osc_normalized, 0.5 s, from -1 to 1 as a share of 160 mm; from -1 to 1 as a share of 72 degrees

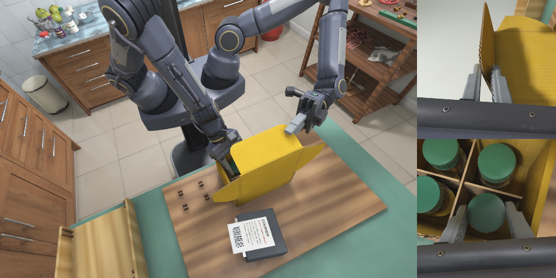R 448 22 77, 52 19 -83, 34 -94 0, 50. L 511 146 262, 39 -92 4, 11 0 -99, 13. Base. Camera 744 -127 719, -56 14 -82, 39 91 -12

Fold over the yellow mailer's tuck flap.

[0.000, 0.000, 0.000, 0.000, 0.000, 0.000, 0.27, 0.010, 0.001, -0.159, 0.021, -0.420, -0.050, 0.82, 0.000, 0.000, 0.000]
